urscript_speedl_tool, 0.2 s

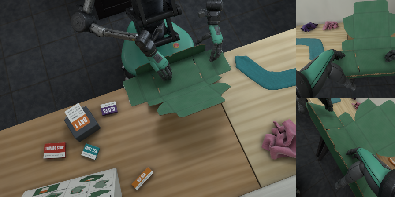R -12 1359 665, -7 100 6, 75 10 -65, 96, tips 16 -12 123, 21 106 124, 4 118 123, -13 107 122, -28 104 102. L 208 1327 737, -45 84 -31, -57 0 82, 96, tips 16 12 123, 21 -106 124, 4 -106 125, -12 -107 121, -28 -105 102. Base. Camera 2180, -5 94 35, 100 5 0

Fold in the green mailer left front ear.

speedl(in_tool([0.000, 0.000, 0.000, -0.03, 0.00, 0.00]), a=5) # right
rq_move(0) # right
set_thumb([-0.005, 0.005, 0.002]) # right
set_index([0.000, 0.000, 0.000]) # right
set_middle([0.000, -0.011, 0.004]) # right
set_ring([0.000, 0.000, 0.000]) # right
set_little([0.000, 0.000, 0.000]) # right
speedl(in_tool([-0.004, -0.001, -0.003, 0.00, 0.00, 0.00]), a=5) # left
rq_move(0) # left
set_thumb([0.000, 0.000, 0.000]) # left
set_index([0.000, 0.000, 0.000]) # left
set_middle([0.000, 0.000, 0.000]) # left
set_ring([0.000, 0.000, 0.000]) # left
set_little([0.000, 0.000, 0.000]) # left
set_base([0.000, 0.000, 0.00])
